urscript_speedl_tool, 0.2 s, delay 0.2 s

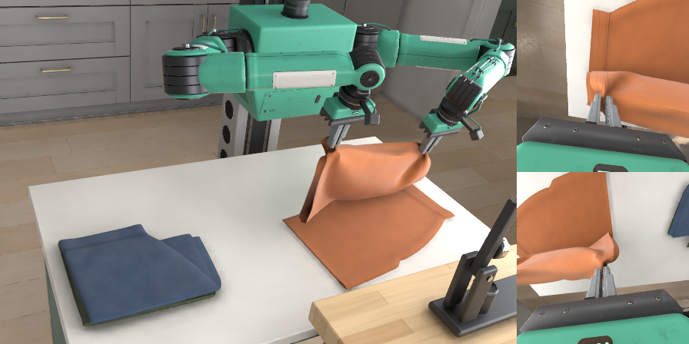R 252 613 1157, -11 97 20, -87 0 -49, 4. L 557 720 1375, -15 95 26, -87 0 -49, 10. Base. Camera 885, 6 53 85, 99 -12 0

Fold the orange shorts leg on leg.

speedl(in_tool([0.139, -0.003, 0.043, 0.00, -0.21, 0.00]), a=5) # right
rq_move(243) # right
speedl(in_tool([0.081, 0.000, 0.019, -0.01, -0.31, 0.00]), a=5) # left
rq_move(243) # left
set_base([0.000, 0.000, 0.00])
